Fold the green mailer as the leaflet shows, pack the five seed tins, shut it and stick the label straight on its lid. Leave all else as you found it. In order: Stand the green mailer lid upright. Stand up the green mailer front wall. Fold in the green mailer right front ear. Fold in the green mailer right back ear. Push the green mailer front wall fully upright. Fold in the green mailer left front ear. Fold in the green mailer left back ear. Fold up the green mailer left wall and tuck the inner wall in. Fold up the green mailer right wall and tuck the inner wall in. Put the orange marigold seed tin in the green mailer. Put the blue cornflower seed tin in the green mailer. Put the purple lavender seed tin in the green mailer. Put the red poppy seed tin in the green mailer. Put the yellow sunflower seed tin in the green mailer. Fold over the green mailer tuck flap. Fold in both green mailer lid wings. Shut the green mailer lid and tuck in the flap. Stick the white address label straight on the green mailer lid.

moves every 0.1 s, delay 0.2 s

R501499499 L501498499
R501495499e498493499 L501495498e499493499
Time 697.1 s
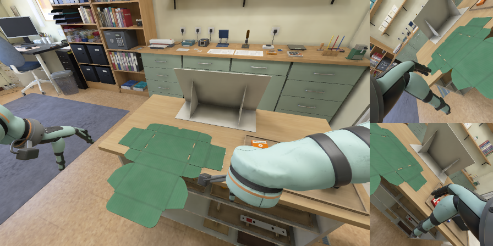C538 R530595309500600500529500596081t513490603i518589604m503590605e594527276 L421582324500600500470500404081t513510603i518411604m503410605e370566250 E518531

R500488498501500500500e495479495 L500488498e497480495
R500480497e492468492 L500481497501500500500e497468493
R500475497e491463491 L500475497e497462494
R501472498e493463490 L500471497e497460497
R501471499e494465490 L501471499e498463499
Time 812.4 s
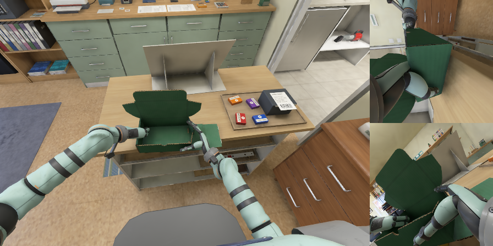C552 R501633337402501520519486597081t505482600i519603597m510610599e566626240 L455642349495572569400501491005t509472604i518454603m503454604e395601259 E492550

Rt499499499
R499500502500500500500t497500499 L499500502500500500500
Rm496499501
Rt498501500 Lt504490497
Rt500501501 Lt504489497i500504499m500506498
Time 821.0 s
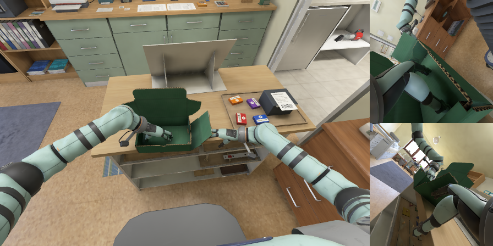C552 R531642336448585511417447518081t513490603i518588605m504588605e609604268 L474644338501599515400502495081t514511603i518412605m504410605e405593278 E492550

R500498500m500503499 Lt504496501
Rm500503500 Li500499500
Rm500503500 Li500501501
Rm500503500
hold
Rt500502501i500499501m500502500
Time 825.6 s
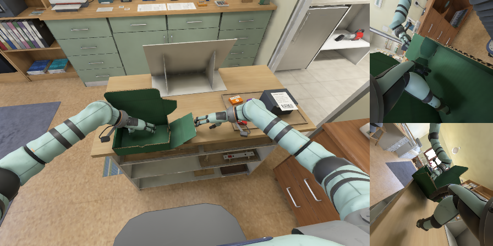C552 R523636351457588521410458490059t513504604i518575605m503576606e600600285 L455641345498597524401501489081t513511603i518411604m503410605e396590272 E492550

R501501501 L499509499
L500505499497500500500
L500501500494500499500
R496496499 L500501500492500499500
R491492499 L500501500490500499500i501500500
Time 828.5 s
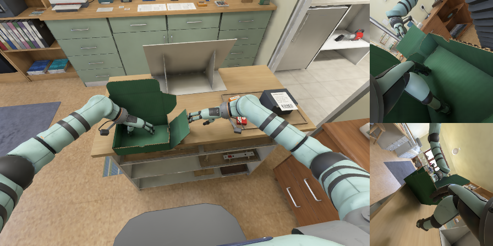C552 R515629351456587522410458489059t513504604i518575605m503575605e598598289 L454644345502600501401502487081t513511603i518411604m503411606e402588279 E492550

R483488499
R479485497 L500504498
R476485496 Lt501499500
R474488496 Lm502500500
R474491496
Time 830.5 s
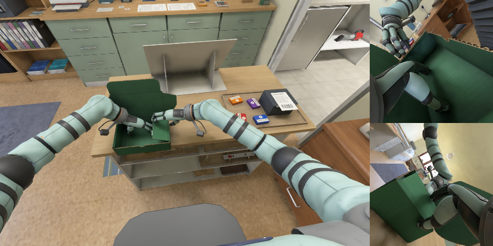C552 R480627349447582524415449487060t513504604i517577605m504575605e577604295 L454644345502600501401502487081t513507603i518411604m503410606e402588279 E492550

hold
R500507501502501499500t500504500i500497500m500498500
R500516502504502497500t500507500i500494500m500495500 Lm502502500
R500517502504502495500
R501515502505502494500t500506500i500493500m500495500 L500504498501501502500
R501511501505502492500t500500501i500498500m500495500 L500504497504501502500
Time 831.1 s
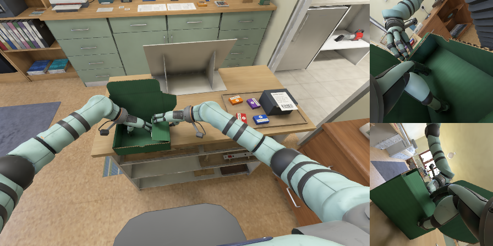C552 R480632350450582528413452487053t513508604i518575605m504572605e576605294 L454644346502600501401503487081t513507603i518411604m503410605e402588279 E492550

R501510501505502491500t500501500m500500501 L500504497505500502500
R499509502506503491500t500507500i500495501m500499501 L500504497507500502500
R500506502507503491500m500499500 L500504497508501502500
R501504501508502491500t500507499i500494500m500497499 L499504497507501502500
R501503502508502491500t500505500i500493500m500497500 L499504497506500501500
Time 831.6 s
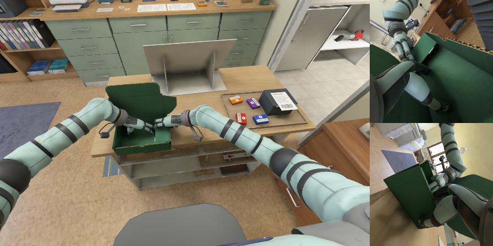C552 R481637351464585539407466487046t513513604i518573605m503570606e576604295 L454644345500599512401501487081t513507603i518411604m504410605e399589276 E492550

R500503501509502492500t500504500m500497500 L500504498504500500500
R501502500510502492500t500504500i500494500m500497500 Lm501502501
R502501500510502493500t500504500i500494500m500497500 L499503499500501500500
R502501500510502494500i500494500m500497500
R502501499510501494500t500503499i500494499m500497499
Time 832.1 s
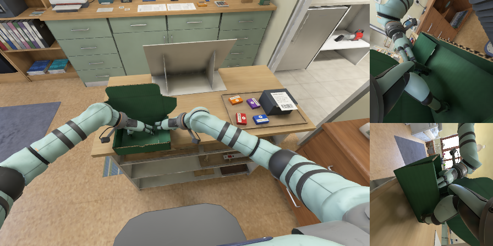C552 R482639352478581554403483486035t513519604i518568605m503565605e574606294 L454644345498598519401501487081t513507603i518411604m504410605e398590274 E492550

R503500499509501494500t500504499i500493499m500497499
R503499499509501495500t500504499i499493499m500497500
R502498499507501497500t500504499i499493499m500497500
Rt500505499i499492499m500497500 Lm500502500
Rt501505499i500492499m500497500
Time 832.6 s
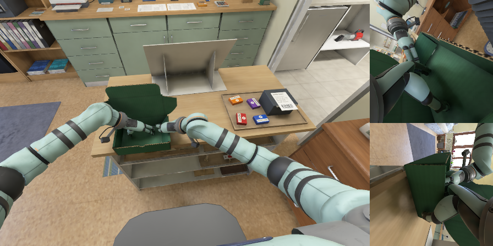C552 R483639352487572568401495486026t513524603i518565605m504561605e573610289 L454644345499598519401501488081t513507603i518411604m504410606e398590273 E492550

Rt501506499i500491499m500496500 L500499500500500500500
Rt501507498i500491498m500496499
Rt501508498i500491499m500496499 Lm500502500
Rt501510497i500492498m500496499 Lt500502500
Rt501511496i500491498 L501499498t500503500
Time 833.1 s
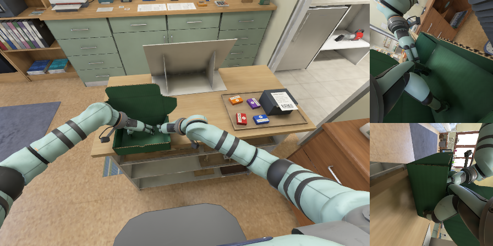C552 R483639352487571569401496486018t513528603i518559605m504557604e573610288 L454644345498598519401501488081t513507603i518411604m504411605e398590273 E492550

Rt501513496i499490498m500496499 Lm500499500
Rt501514496i499489498m500495499 L500500499t500502500m500498500
R501499499501500500500t501515495i499488497 L500503499500500499500
R501498500501500499500t501516494i500487496m500494498 L500505499t500501500m500498500
R502498500501500498500t502516494 L500505499
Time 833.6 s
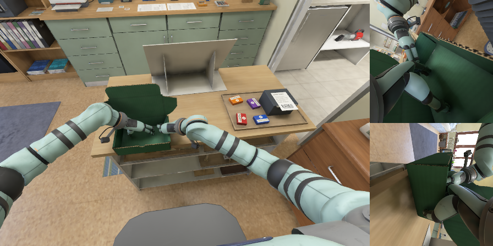C552 R483639352487571569401496486016t513529603i517559605m503556605e574610288 L454644345499598520401502488081t513510603i518411604m504411605e398591273 E492550

R502497501t502518493i500485496m500493498 Lm500498500
R502497501500500499500t501519492i499484495m500492497 Li499500500
Rt501520492i499483495
R502498500t501520491i499482495m501491497
Rt501521491 Li500501500
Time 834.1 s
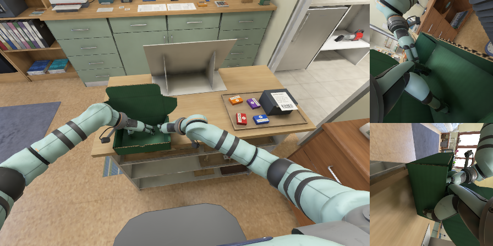C552 R484639352489571570401498486015t514530603i517559605m503556605e573610289 L454644345499598520401502488081t512510603i517410604m503410605e398591273 E492550

Rt501522490i500481494 Lt502501499
hold
Li500501500
R501497500 Lt502499501i500503501m500498501
R501496500 Lt503498501i500505502
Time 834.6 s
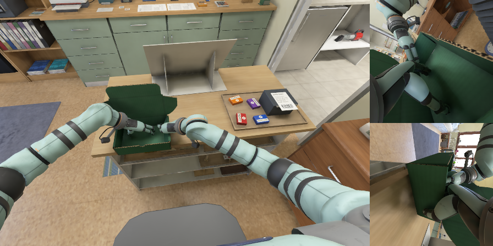C552 R484639352489571570401498486015t514530603i518559605m504556605e574610289 L454644345499598520401502488081t512511602i517411604m503410605e398591273 E492550

Lt503496501i500506502
R501496499t501524488i499480493m500489496 Li501506501
Lt503496501
Lt503495501i501506501
Rt500522489i498489496m500493498 Lt503494502i500509503
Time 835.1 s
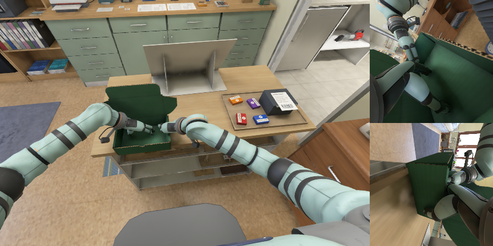C552 R484638353489571570401498486004t515534602i519550603m504551604e574610289 L454644345500598520401502488081t513510603i518414604m503409606e397591273 E492550

Lt503494501i500510503m500500499
Lt503495501i500511503
R500496499t501524488i500487495m500492496 Li500509502m500501500
R499494499 Lm500501500
R499494499 Lt503496500
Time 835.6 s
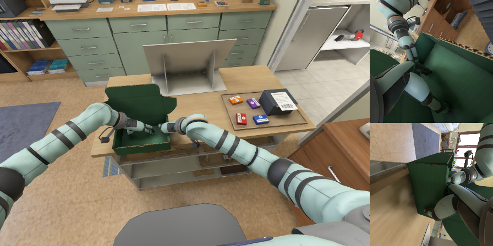C552 R484638352489571570401498486004t514534603i517550604m504551604e574610289 L454644345500598520401503488081t513510603i517415606m503409605e397591273 E492550

hold
Li501508501
hold
Lt502497501
Li501509502
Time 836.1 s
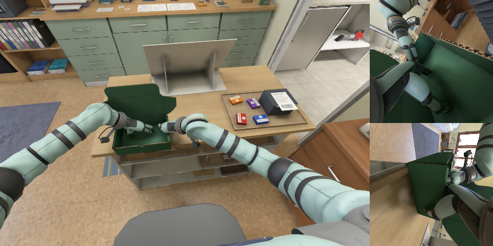C552 R484638352489571570401498486004t514534603i518550604m504551604e574609289 L454644345501598520401503488081t513509602i517415605m503410605e397591273 E492550

Li501510503
L499507499i501510502
Li501510502
hold
hold
R500503499t499521490i499489496m500492497 L499500499t500492503i501508501m500505500
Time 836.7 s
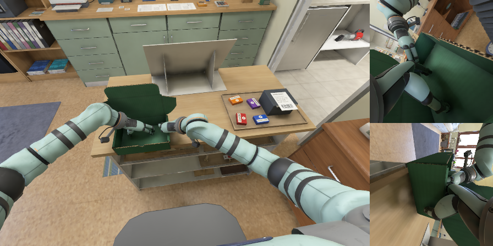C552 R484638353489571570401498486004t514534603i518550604m504551604e573609290 L454644345501598520401503488081t513509603i517416606m503410605e397591273 E492550

R500509499t499518492i499491497m500493497 L498494498499498501500t499493502i501505500
R500511498t499515494i499492498m500494498 L496491496499487498500i500501499m500505500
R501512498t500513494i499494498 L494491494499475496500m500505500
R501513499t502512495 L492492493499470495500t500498500i500499500m500501500
R501513500t505511496i500495498m501495498 L492493494498469494500t500492501i500505501m500503501
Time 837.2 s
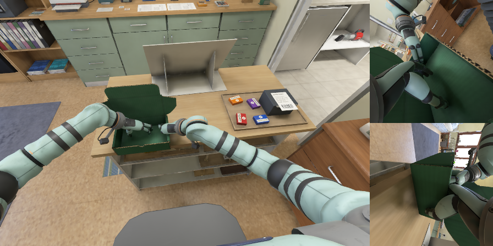C552 R484640352488570570401497486004t509534602i517551605m503551605e573610289 L452641344499598518405505468071t513502605i518420605m503416605e393590269 E492550

R501513501t506511497i500493498 L492495495498469493500t501500500i500501500m500501500
Rt506510497i500494498 L491496496498469493500t500496500i500503500m500503500e498515478
Rm500496499 L492496498498469494500t500504499i500497499m500501499e504520479
L492496499499469495500e508522481
L491497499499469494500e512523482
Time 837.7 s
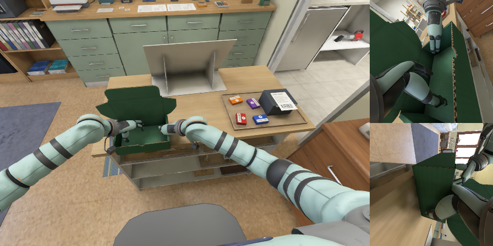C552 R483642353488571569401497486005t508532603i517549604m504550604e573610290 L448639341502599514440513421064t513498605i518423606m503420605e390596258 E492550

Rm500497499 L491498499498471494500
Rt506510497 L495498500499482497500i500499500
L499499501
hold
hold
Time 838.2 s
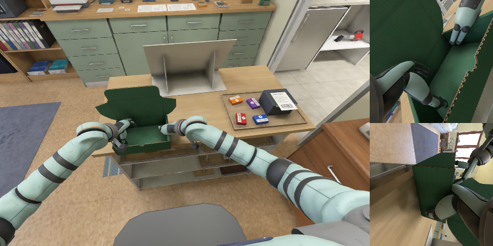C552 R483642353488572569401497486005t508532603i517549604m504550605e573610290 L444638341504599514477515404070t513502604i518419605m503419605e395604252 E492550

hold
hold
L501500501
L501500502
hold
L500499501
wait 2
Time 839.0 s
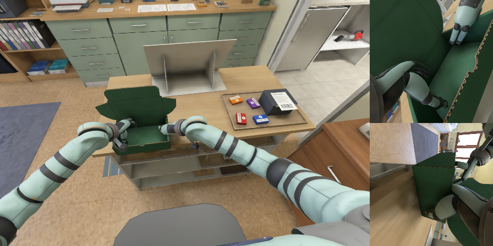C552 R483642353488572569401497486005t509532603i517549604m504550605e573610290 L445638341504599514476514404070t513502604i518419605m503419605e396604253 E492550

R503503501 L499499506499499500500
R505498502 L501499511
R516497507 L514499513
R529498510 L527498513
R538498512t502509497i500496499m500498499 L537497514m500500501
R542499514t501508497i500497499 L542498515
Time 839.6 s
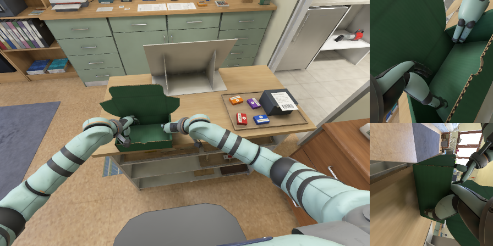C552 R490641355489571569401498486005t511532604i518550604m504550605e579608289 L450638346504599513477513404070t513502604i518419605m504419605e401605257 E492550

R543499515t501509497i500496499e529484503 L543498516
R542499516t501511496i500494498m500497499e528483502 L541498516
R541499516t501509497i500496498m500498499e527479504 L541499516
R541499516500501500500t501510496i499495498e525477505 L541499516
R541499516 L541498516
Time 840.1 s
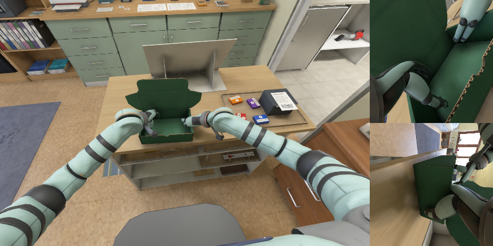C552 R512641364489571570401498486005t511532604i518550604m504550605e595598291 L473638356503599513477513404070t513502604i518419605m504420606e418607271 E492550

R539499515t501511496i499494498m500497499 L540498515e530489523
R534498513 L534498513e522484523
R526498509 L525498510e518487517
R514498504501500500500 L513498505m500500499
Rt501509497i500495499 L503498500501501500500
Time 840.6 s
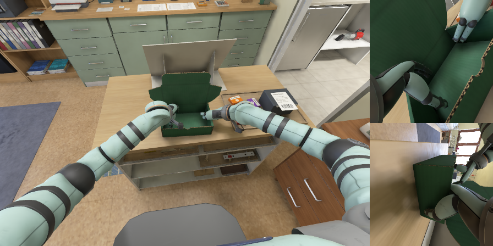C552 R532641372490571570401498487005t510532603i517550604m504550605e604588293 L492638364503599513477513404070t513502604i518419605m504420606e433601282 E492550

Rt501510497
Rt501511496i500494498
Rt500507498i500497499m500498500
Lm500499500
R498499498t501508497i500496499m500498499 L499498499
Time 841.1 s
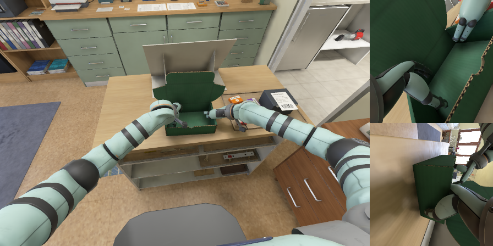C552 R533641372490571570401498488005t510532604i518550605m504550605e605588292 L493638364503599513476514404069t513502604i518419605m504420605e434601283 E492550

Rt501510496i500495498m500497498 L498498498
R498499498t501511496i500494498
hold
Rt501512496m500497499
Lm499499500
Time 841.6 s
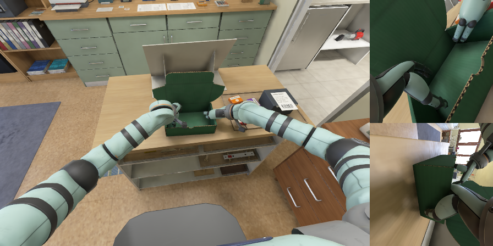C552 R533641372490571570401498488005t510532603i518550605m504550605e604588293 L493638364503599513476514404070t513502604i518419605m504420605e434601282 E492550

R499495498t500506498i500497499m500498499 L499487496
R499490498t500499500i500499500m500500499 L498467490e491494504
R499486498i500501500m500501500 L493453486500501499500e484491505
R498486498t500498500i500502500m500502500 L483448487499503498500e478490504
R498486498t500498500i500503500m500502500 L469456487499508496500m501500500
R499484497t500498500i500503500m500503500 L453470486499514494500
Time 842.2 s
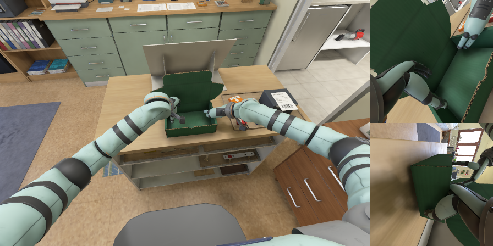C552 R533637372490571570401498487009t510530604i518551605m504551605e606586293 L489621359505599513475514404070t513502604i518419605m503419605e427598283 E492550

R499476493495499499500t501490500i500509500m500508500 L443481485498517493500
R500464487486499498500t502485500i500514500m500513500 L439484485498518493500
R503461484481504500500i500511500 L440485485499518492500
R507466483481512503500t502492500 L440485485499518492500e459485474
R511474485484519505500 L441485486498518492500e468486478
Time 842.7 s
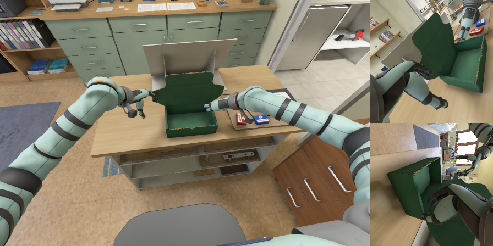C552 R534622367492582557401497490034t511517604i518564605m504564605e611575295 L461609352520598508449518416070t513502604i518419605m504419605e399592272 E492550

R513482487487525507500 L441485486498518492500e474485482
R514487489488528509500 L446486487499517493500e481486488
R515488489489530509500 L453487489499514494500e488488494
R515489489489530509500 L467490492499510495500
R515489489490530509500 L485495496
